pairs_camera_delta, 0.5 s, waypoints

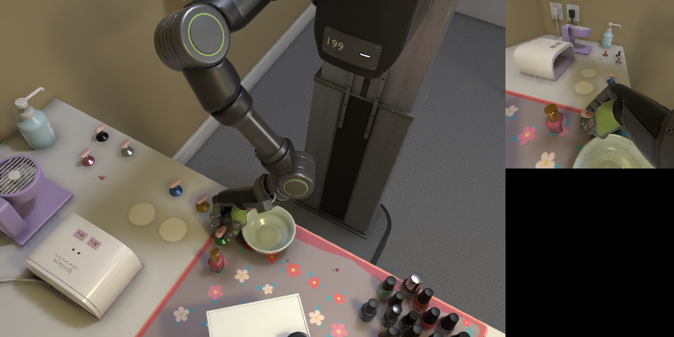R -64 128 949, -28 88 38, -78 -44 45, 10, tips 16 31 113, 19 66 113, 7 50 71, -12 46 63, -26 44 58. Camera 876, 0 -59 -81

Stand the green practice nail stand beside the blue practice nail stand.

position x=+0 y=+0 z=+0 grip=-9 thumb thumb_x=+0 thumb_y=+9 thumb_z=+0 index index_x=+0 index_y=-1 index_z=+0 middle middle_x=+0 middle_y=+0 middle_z=-2 ring ring_x=+0 ring_y=+0 ring_z=-1 little little_x=+0 little_y=+0 little_z=-1
